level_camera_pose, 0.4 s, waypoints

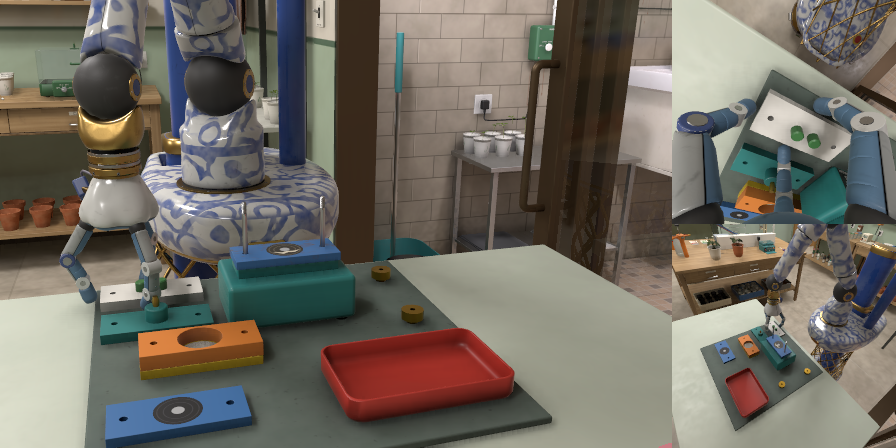R -261 341 794, 0 100 0, 96 0 29, 75, tips 0 -44 146, 40 23 147, -40 23 147. Base. Camera 365, 0 30 95, 100 -1 0
R435585448500600500596500529075t500500500i500500500m500500500 B500500500

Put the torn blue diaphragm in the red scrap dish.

R448556446500600500596500529073t500500501i499499500m501498500
